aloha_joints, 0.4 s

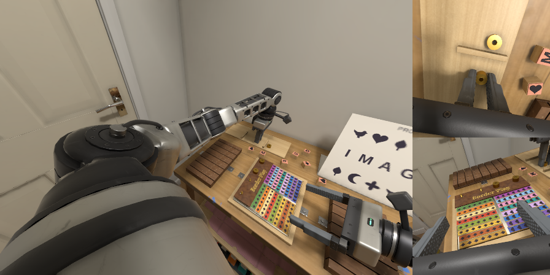R joints 61 31 -79 96 -54 41 -69, 392 82 85, -18 92 -34, 98 19 0, 110. L joints 64 32 -42 47 51 -98 -70, 577 369 20, 0 0 -100, -96 -29 0, 18. Torso joints 408. Base. Head 57 38. Camera 87 72 434, 43 66 -62, 84 -54 0
[1.124, 0.558, -0.725, 0.820, 0.890, -1.706, -1.223, 0.16, 1.058, 0.541, -1.374, 1.679, -0.948, 0.719, -1.198, 1.00, 0.408, 0.000, 0.000, 0.000, 0.995, 0.663]

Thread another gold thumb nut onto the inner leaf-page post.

[1.129, 0.593, -0.695, 0.947, 0.903, -1.808, -1.105, 0.00, 1.058, 0.541, -1.374, 1.680, -0.948, 0.718, -1.197, 1.00, 0.408, 0.000, 0.000, 0.000, 0.994, 0.663]
